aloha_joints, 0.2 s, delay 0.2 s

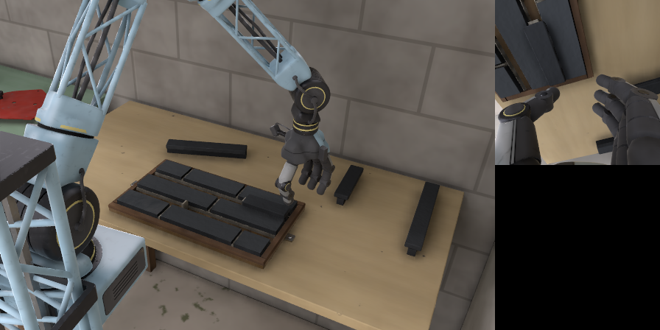R joints 5 32 -37 114 30 41 -35, 557 -335 95, 4 -1 -100, 90 -42 4, 63, tips 0 -45 176, 30 42 178, 0 42 178, -30 42 178. Torso joints 437. Base. Camera -466 -561 836, 79 29 -54, 36 -93 2
[0.085, 0.556, -0.645, 1.991, 0.526, 0.719, -0.612, 0.42, 0.000, -0.045, 0.176, 0.030, 0.042, 0.178, 0.000, 0.042, 0.178, -0.030, 0.042, 0.178, 0.437, 0.000, 0.000, 0.000]

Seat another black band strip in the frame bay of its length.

[0.145, 0.696, -0.717, 1.793, 0.610, 0.837, -0.388, 0.42, 0.000, -0.044, 0.176, 0.030, 0.043, 0.178, 0.000, 0.043, 0.178, -0.030, 0.043, 0.178, 0.437, 0.000, 0.000, 0.000]
